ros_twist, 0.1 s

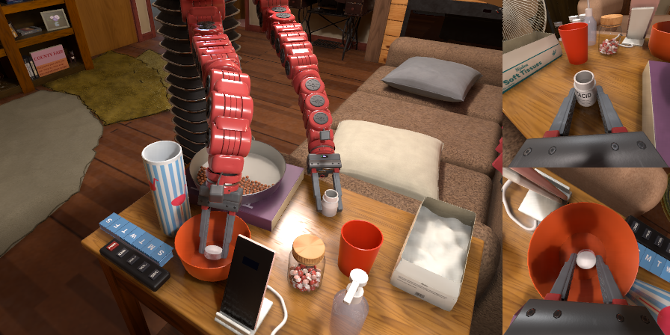R 641 -644 25, 13 -37 -92, -85 -51 9, 37. L 747 -367 18, 62 -67 -42, -73 -68 0, 37. Camera 1017 -935 581, -54 59 -59, 74 67 -1

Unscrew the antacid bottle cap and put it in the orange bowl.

right_twist: {linear: {x: -0.002, y: 0.004, z: 0.000}, angular: {x: 0.00, y: 0.00, z: 0.00}}
right_gripper: {position: 0.026}
left_twist: {linear: {x: 0.000, y: -0.001, z: 0.000}, angular: {x: 0.00, y: 0.00, z: 0.00}}
left_gripper: {position: 0.026}
